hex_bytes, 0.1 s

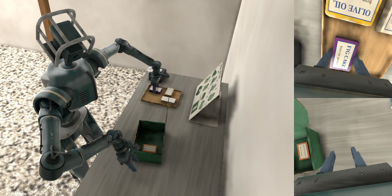R -38 1012 750, 45 89 -7, -16 0 -99, 46. L 91 1112 1529, 1 100 0, -36 0 -93, 58. Base. Camera 1136, 1 62 79, 100 -2 0

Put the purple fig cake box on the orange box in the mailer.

80080080080080080094F800800800800800800919800800800
